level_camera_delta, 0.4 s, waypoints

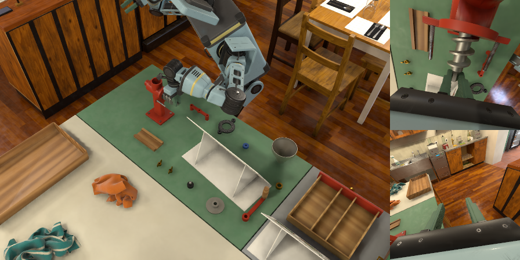R -390 1136 1849, -80 40 -45, -49 0 87, 50. L -90 1307 1284, 5 100 -5, 67 0 74, 16. Base. Camera 1501, 0 76 65, 100 0 0

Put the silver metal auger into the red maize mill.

R501499499500500500500 L502500499500500500484
